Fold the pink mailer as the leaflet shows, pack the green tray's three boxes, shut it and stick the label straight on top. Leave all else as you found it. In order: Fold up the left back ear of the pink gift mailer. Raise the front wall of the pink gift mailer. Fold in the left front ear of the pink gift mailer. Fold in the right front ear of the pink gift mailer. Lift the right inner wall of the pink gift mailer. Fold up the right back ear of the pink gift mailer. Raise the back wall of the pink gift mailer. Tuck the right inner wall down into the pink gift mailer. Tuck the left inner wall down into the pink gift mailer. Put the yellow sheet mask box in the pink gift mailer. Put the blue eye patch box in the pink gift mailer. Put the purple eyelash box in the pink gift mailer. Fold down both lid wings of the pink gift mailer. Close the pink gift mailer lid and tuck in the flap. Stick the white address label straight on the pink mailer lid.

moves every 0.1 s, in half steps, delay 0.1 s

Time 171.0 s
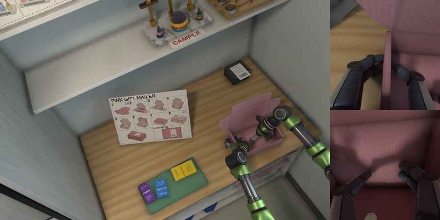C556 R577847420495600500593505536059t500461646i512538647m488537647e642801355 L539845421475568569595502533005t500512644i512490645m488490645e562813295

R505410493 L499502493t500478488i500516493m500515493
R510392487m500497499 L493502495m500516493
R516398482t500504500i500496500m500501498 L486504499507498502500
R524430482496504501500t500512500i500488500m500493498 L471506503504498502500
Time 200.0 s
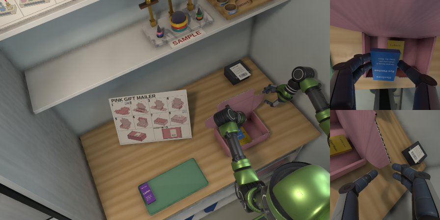C556 R589810465447574542508456589032t500475645i512524647m488524646e642770374 L543816426496598520593496537054t500536645i512464647m488465647e544771323

L544534521501494504500
L522552511
L512566505498498501500
L508570504
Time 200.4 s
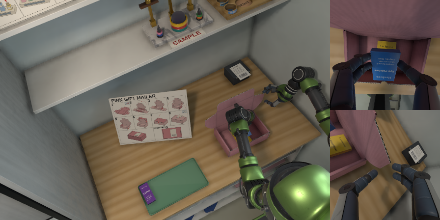C556 R589810465447574542508456589032t500475645i512524647m488524646e642770374 L551823430492598520592499540054t500536645i512464647m488465647e547771326

L507558502498500501500
L504544499
L502532499
L500530497
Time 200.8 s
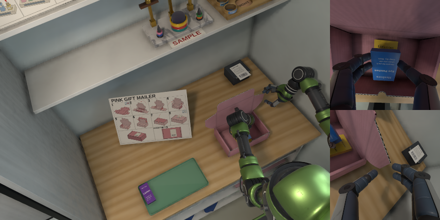C556 R589810465447574542508456589032t500475645i512524647m488524646e642770374 L552833431491598519592500540054t500536645i512464647m488465647e548770327

L499530498
L499528498
hold
L499510496
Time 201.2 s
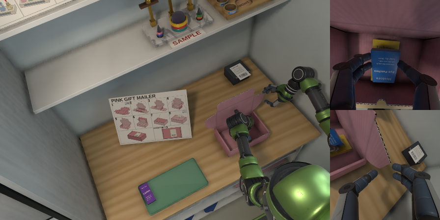C556 R589810465447574542508456589032t500475645i512524647m488524646e642770374 L552838431491598519592500540054t500536645i512464647m488465647e548770328

hold
hold
hold
L500504497
